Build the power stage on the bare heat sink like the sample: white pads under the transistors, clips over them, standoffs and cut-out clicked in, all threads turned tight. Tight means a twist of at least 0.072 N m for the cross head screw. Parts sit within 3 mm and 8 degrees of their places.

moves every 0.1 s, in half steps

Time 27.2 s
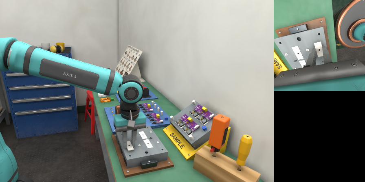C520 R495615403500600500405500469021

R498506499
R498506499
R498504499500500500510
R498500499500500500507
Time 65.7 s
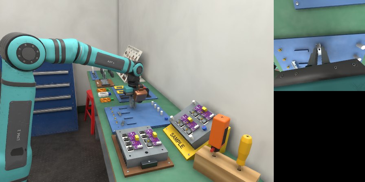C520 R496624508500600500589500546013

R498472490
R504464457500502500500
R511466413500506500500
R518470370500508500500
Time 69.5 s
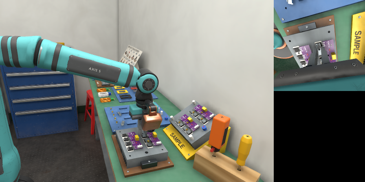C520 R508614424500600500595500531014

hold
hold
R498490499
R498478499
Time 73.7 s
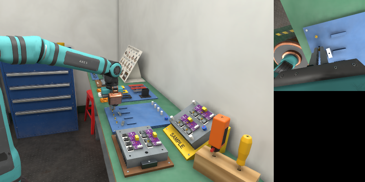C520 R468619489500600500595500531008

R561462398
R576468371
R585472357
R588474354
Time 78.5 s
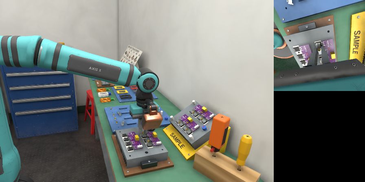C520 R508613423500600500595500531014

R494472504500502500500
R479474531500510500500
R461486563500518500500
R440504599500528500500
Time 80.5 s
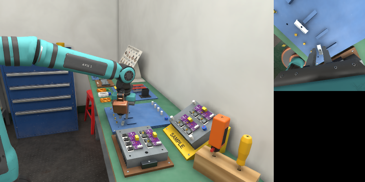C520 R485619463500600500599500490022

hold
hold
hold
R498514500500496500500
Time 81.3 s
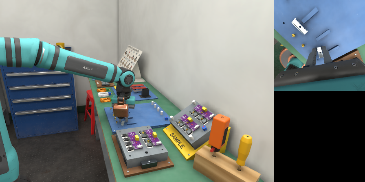C520 R485623464500600500600500493022

R498502498500500500487
hold
hold
hold
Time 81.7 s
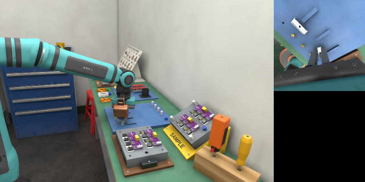C520 R485624463500600500600500493013

hold
hold
hold
hold
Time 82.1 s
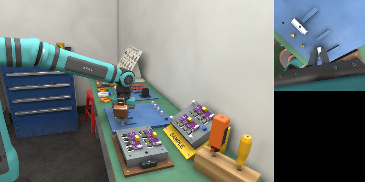C520 R485624463500600500600500493013

hold
R498484500
R500472494
R503460466500494500500
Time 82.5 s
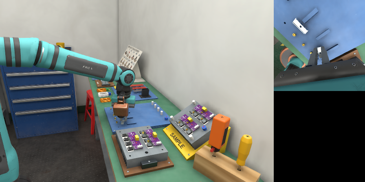C520 R485621463500600500600500493013

R509458431500486500500
R515458393500480500500
R518460367500474498500
R520464352500472498500
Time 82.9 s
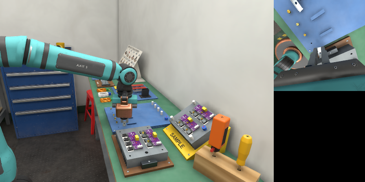C520 R488614445500600501600500505013

R520470344498470498500
R521476343498470500500
R520482347498470500500
R518488363498474500500
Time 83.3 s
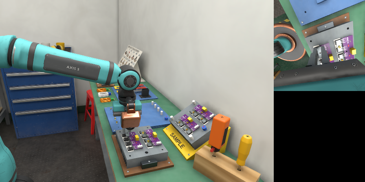C520 R491611419500600501597500522013

R516494385498478500500
R510504420498486500500
R505512454498492499500
R500514481
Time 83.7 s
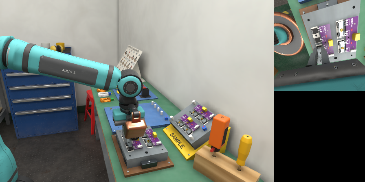C520 R493612406500600501595500530013

R500508494498498499500
hold
R498498499
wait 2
R498500499
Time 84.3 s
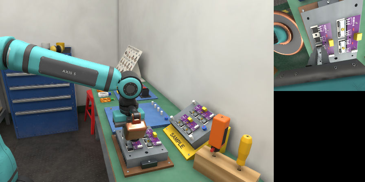C520 R493612406500600500595500531013

R499504497
R499506497
R497508497
hold
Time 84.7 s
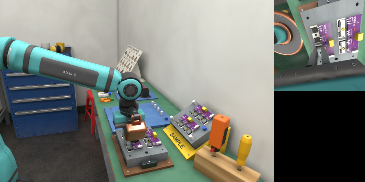C520 R493614406500600500595500531013

hold
hold
R498498499500498500510
R498498499500498500507
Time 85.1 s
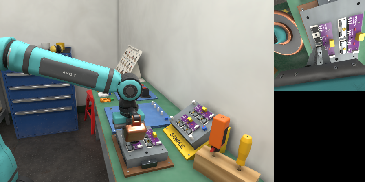C520 R493614406500600500595500531022

hold
hold
R498496499
R498484499
R496474505
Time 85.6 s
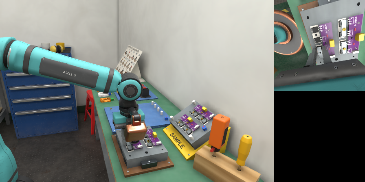C520 R493614406500600500595500532020

R487474534
R477484568
R465498606
R459508630500500500495
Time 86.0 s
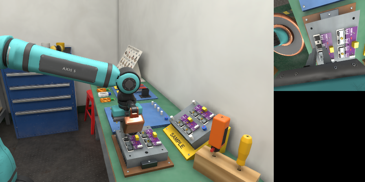C520 R491611413500600500595500532020

R454514645
R453514649
R451514648503502499500
R452514644
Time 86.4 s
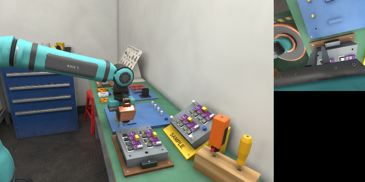C520 R484613437500600499595500532015

R457514629
R465516608
R477518572
R485520539
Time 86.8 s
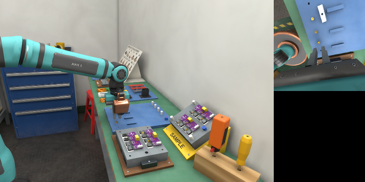C520 R477616459501600499595500531015

R493516515
hold
hold
hold
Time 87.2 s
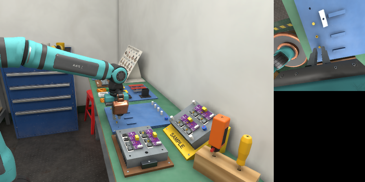C520 R476619461500600500595500531015

R500512500
R500526500
R500530500
R498522499
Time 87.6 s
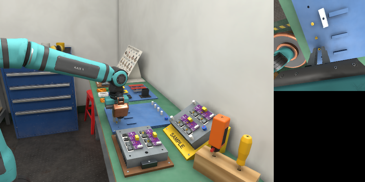C520 R477623462500600500595500531015

hold
R498502499500500500491
R498498499
hold
hold
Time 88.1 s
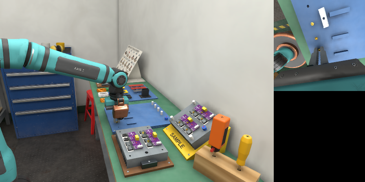C520 R476624462500600500595500531008

R498498499500500500497
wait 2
R498484499
R500468494
R509456465
R521452429
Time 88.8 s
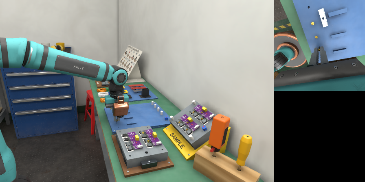C520 R477620460500600500595500531008

R532454388
R540456364
R543460348
R547464343
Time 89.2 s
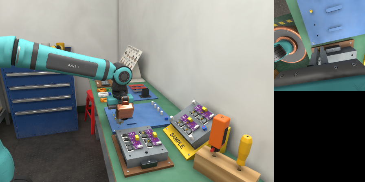C520 R483612440500600501595500531008

R547468341
R547472343
R540480355
R534490376
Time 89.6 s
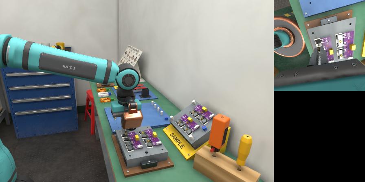C520 R491608414500600501595500531008

R523506417
R512518456
R503518484
R499510496
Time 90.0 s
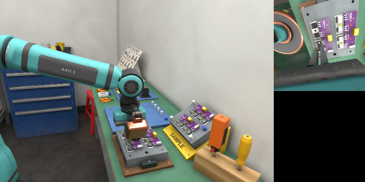C520 R494610403500600500595500531008

hold
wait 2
R498500499
R498502499
R498506499
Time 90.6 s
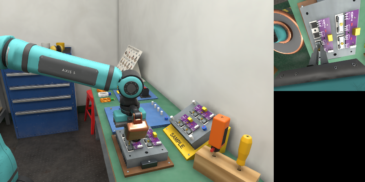C520 R494611403500600500595500531008

R498506499
R498508499
R498508499
R498508499
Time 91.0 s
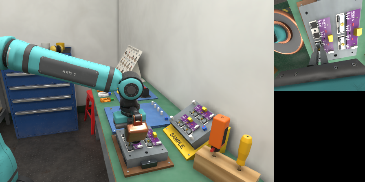C520 R494612403500600500595500531008

R499506497
hold
hold
R498500499500500500506
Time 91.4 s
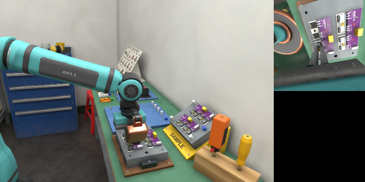C520 R494613403500600500595500531008

hold
hold
hold
R498486499
